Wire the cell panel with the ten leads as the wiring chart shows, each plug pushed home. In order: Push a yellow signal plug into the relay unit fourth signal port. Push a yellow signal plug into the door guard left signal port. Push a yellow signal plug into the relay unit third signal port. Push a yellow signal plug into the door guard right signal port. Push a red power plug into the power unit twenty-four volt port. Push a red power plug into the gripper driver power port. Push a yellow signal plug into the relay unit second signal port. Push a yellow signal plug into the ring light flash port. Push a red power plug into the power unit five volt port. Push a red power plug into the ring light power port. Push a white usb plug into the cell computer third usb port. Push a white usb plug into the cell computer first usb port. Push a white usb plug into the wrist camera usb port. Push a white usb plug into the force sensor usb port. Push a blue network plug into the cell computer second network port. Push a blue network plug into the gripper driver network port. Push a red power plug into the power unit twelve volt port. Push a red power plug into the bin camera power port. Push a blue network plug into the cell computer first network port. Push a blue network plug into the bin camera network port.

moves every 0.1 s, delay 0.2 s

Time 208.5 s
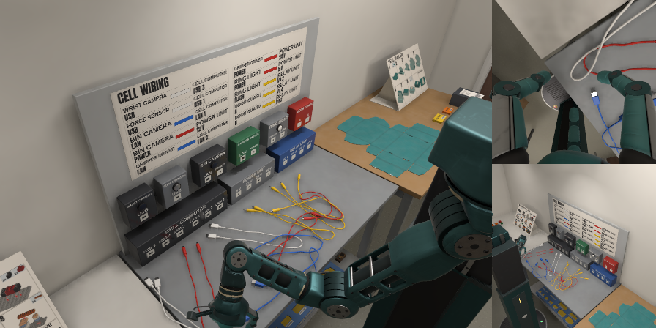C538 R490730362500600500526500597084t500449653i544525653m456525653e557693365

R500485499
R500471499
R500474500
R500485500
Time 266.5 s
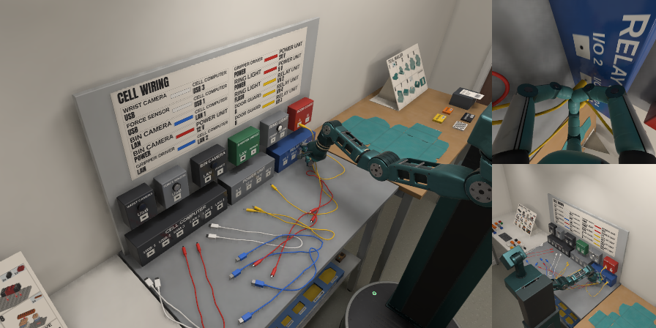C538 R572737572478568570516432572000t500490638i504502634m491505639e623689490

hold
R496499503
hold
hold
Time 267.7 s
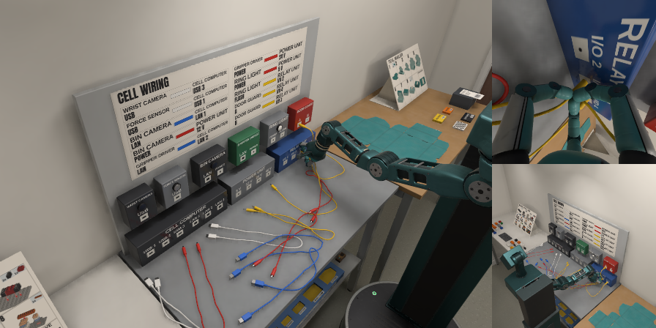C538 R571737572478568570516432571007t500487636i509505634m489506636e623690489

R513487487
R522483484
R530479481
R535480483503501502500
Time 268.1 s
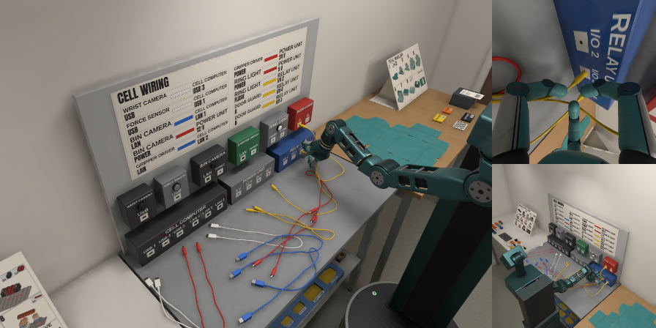C538 R575732568478568570516432571023t500480636i517510636m483510637e626697486

R536483486506502505500
R533486489509502506500
R529488491509502506500
R521492493506502504500
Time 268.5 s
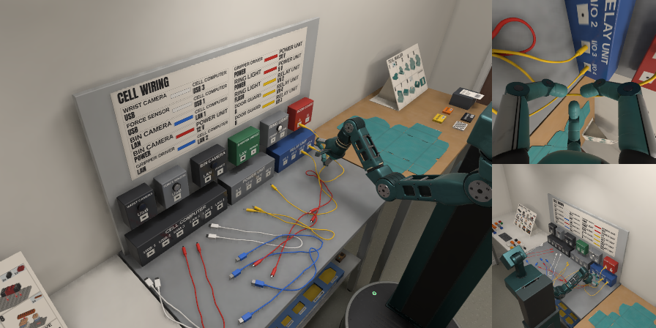C538 R589724561476564573520430568023t500480636i517510636m483510637e634709482

R513495496503501502500
R506497499
R502499500
hold
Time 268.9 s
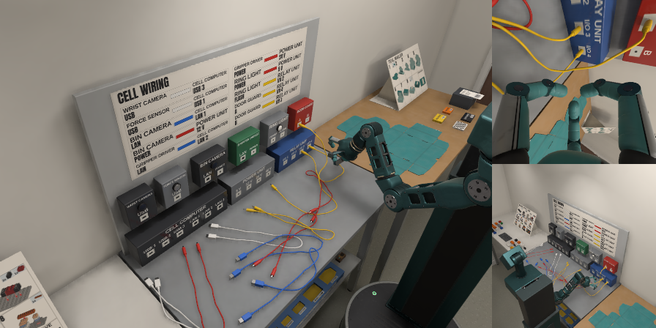C538 R599720558473555579526425561023t500480636i517510636m483510637e641717477

hold
B503500500
B512500501
R499500499 B524500501
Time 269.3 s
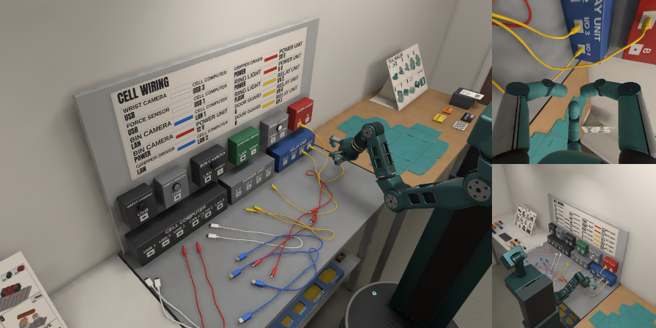C538 R599719558473555579526425561023t500480636i517510636m483510637e641717477

R498500497501500500500 B536500501
B546500501
B555500501
B561500501
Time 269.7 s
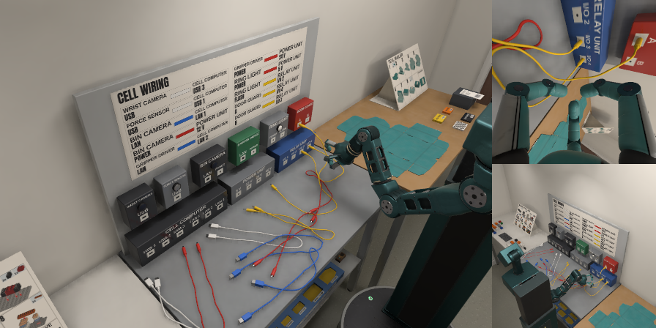C538 R591720549473555579526425561023t500480636i517510636m483510637e635717470

B563500501
B563500501
B561500502
B556500502
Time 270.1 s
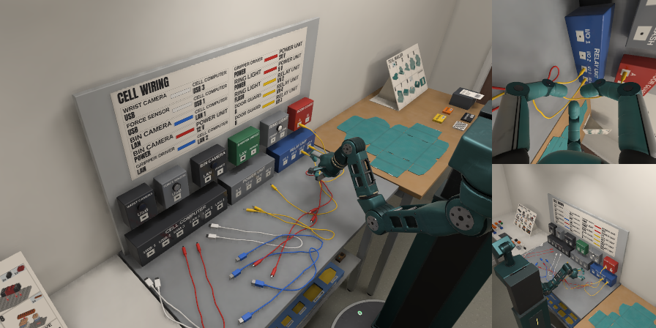C538 R572719529473554579526425560023t500480636i517510636m483510637e617717451

B548500501
B538500501
B527500500
B515500500
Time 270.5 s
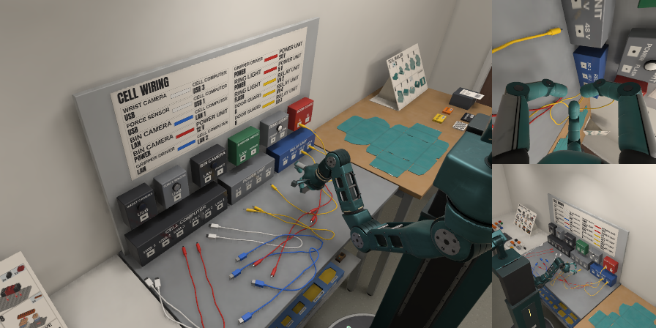C538 R555719512473554580526424560023t500480636i517510636m483510637e600717433

hold
hold
hold
hold
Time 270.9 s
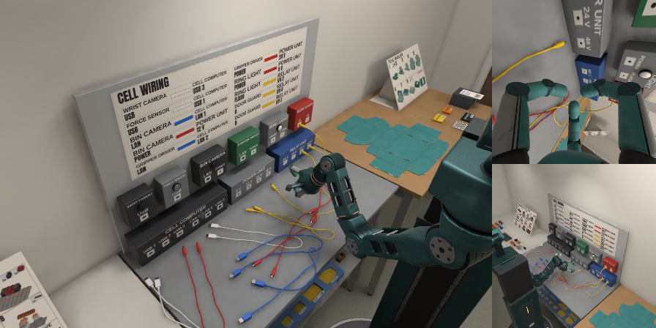C538 R551719508473554579526425560023t500480636i517510636m483510637e594717428

hold
R498501500498502504500
R497502502495505508500
R495503503492509514500
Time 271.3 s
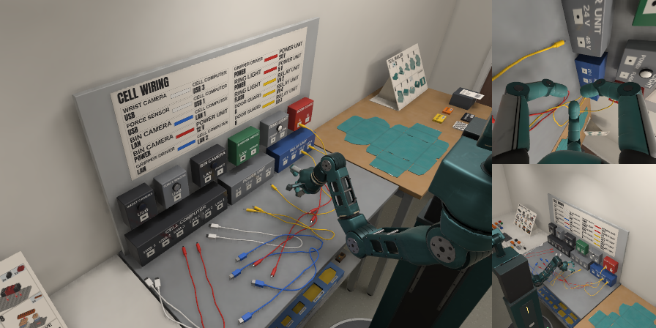C538 R551719508472554579526425561023t500480636i517510636m483510637e595717428

R492503503489513520500
R492504502486516524500
R492504503484519526500t500501500m501500500
R493505503482520527500
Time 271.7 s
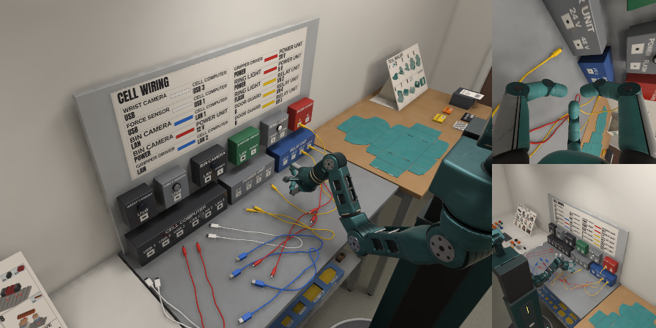C538 R549721509471559575553444564023t500480636i517510636m483510637e596717429

R493504503482521527500
R493504502483522526500
R493504502483522525500
R493504503482523524500
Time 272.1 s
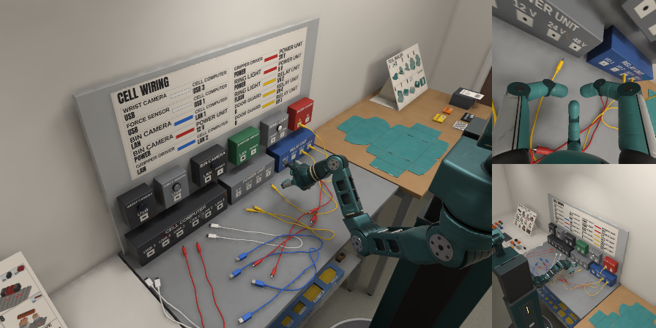C538 R545723511469567567585488551022t500481636i517510636m483510637e599717429

R494504503482524524500
R494504502482524523500i499500500
R494504502482525521500
R494506503481526520500
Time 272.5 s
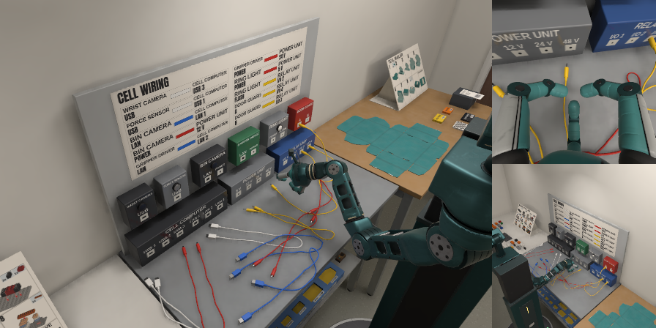C538 R543725512466574558594531515022t500481636i517510636m483510637e600720427

R493506503481526520500
R493507504481527519500
R493509505482526517500
R491513506486521513500
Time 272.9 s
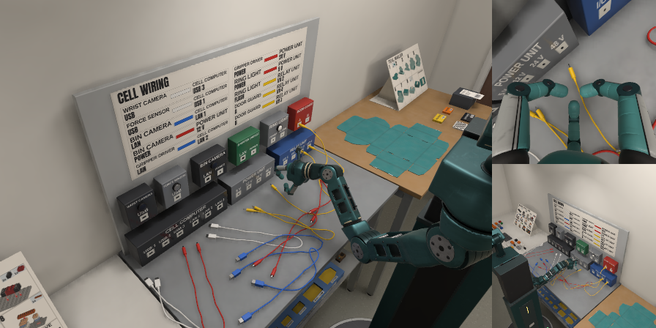C538 R540728513465580549577554467021t500481636i516509636m483510637e598721425

R490518507490514509500
R491518507495507504500
R495514505
R498507502
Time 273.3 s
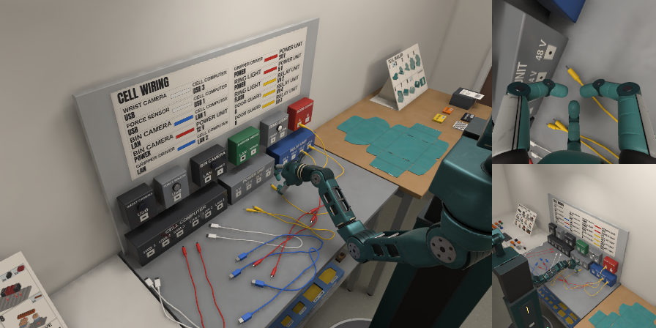C538 R536734515463583542555556438021t500481636i516509636m483510637e595720425

hold
R500500500
hold
hold
hold
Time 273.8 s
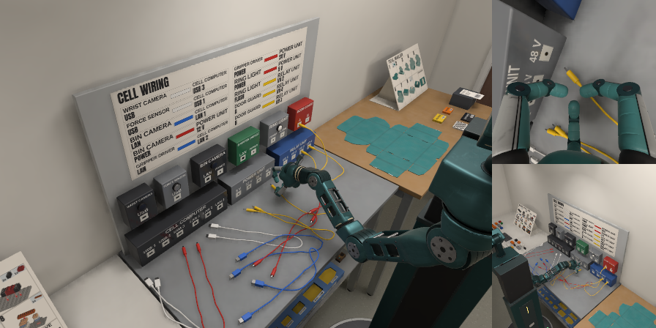C538 R535737516464583542554556437021t500481636i516509636m483510637e594719425

hold
R498503503500499500500
R495507507500498500500
R494510509500498500500
R494513509500498500500
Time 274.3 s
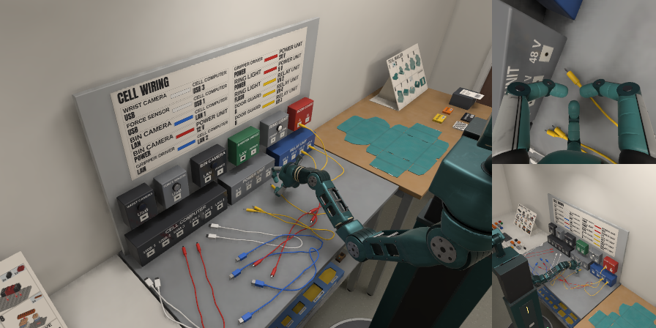C538 R534738517463583542555556438021t500481636i516509636m483510637e594719426

R495513507500498500500
R497512504
R499510501
R499507500
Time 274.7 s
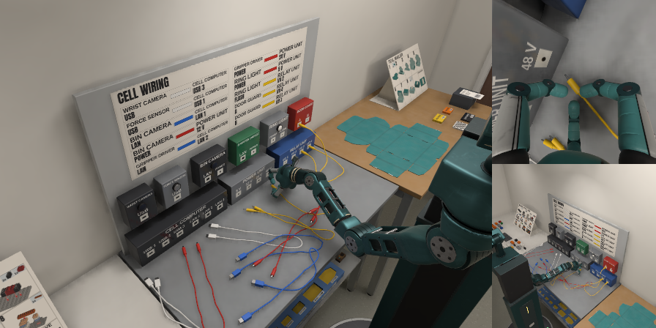C538 R531743521462583541557556439021t500481636i516509636m483510637e593716428

hold
hold
hold
Rt500505500i496498500m504498500
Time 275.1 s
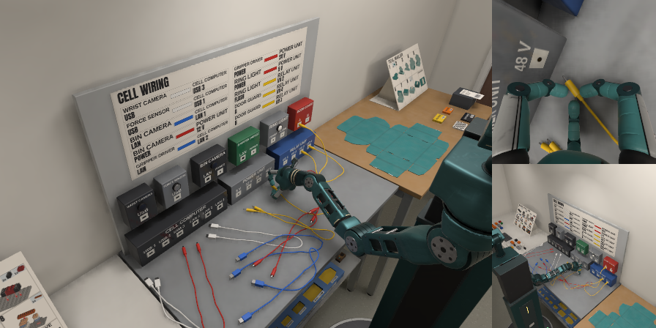C538 R531745521462583541557556439021t500481636i516509636m484509636e593716429

hold
Rm504498500
Rt500504500i496498500m504498500
Rt500504500i496498500m504498500
Rt500504500m504498500
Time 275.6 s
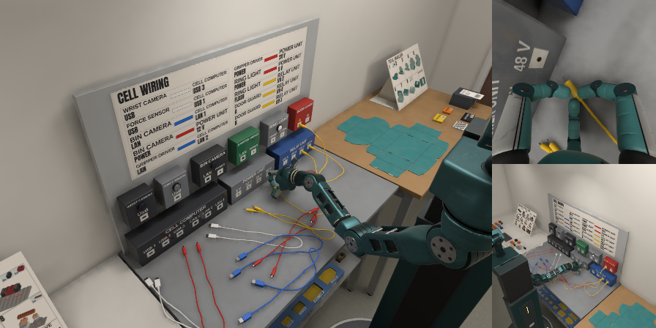C538 R531745521462583541557556439012t500486636i513507636m487507636e593716429

Rt500499500i499500500m501500500
Rt500503497i493496495m506496495
Ri493496494m507496494
Rt500505497i493496494m507496494
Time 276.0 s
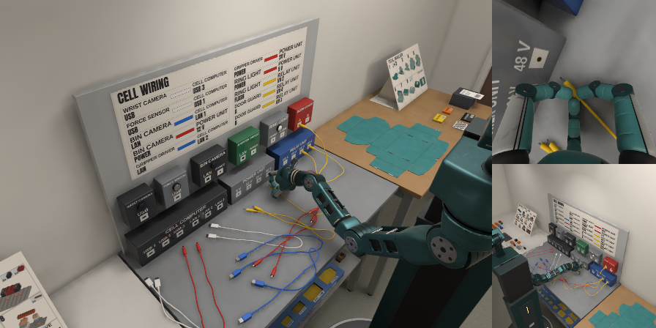C538 R531745521462583541557556439008t500488636i511507637m489506637e593716428

Ri493496495m508496495
Ri492495494m509495494
Ri491495493m509495493
Rt500502500i490494492m510494492
R500500500t500502500i489494491m511494491
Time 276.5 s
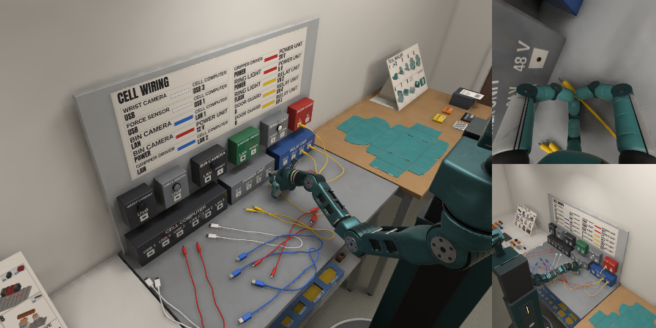C538 R531745521462583541557556439004t500492633i510506636m490506636e593716428

R500496500i488494491m512494490
R501490499t500504498m511494491
R502485498t500505498i488493491m512493491
R503483497m512493490
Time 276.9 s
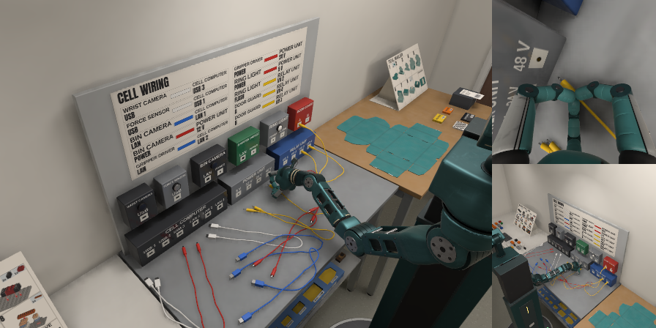C538 R531745521462583541557556439002t500493632i509505635m491505636e593716429

R503482496t500505497i487492489m513492489
R503487497t500506497i486492488m514492488
Rt500507496i485491487m515491487
R500499500
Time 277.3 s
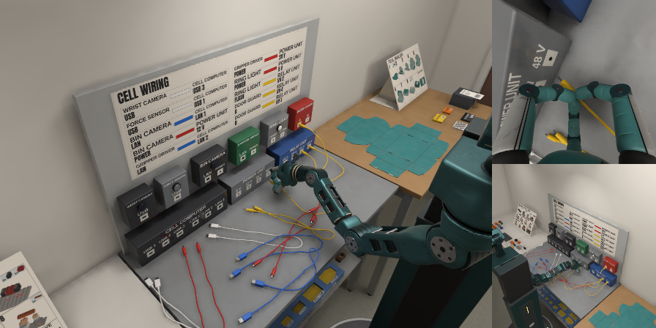C538 R532738520462583541557556439001t500494633i509505636m491505636e593716428

Ri484490486m516491486
Rt500508495i483490485m517490485
hold
hold
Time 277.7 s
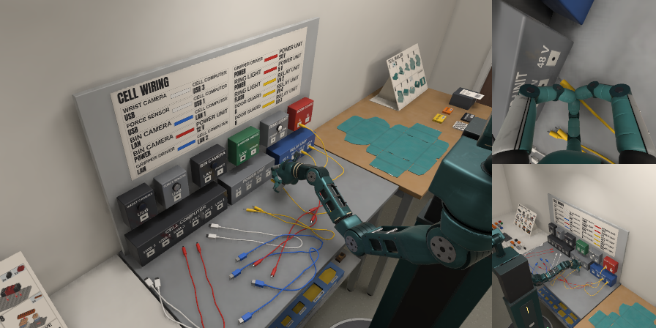C538 R533736520462583541557556439001t500495633i509505637m491505637e593716429

hold
hold
hold
hold
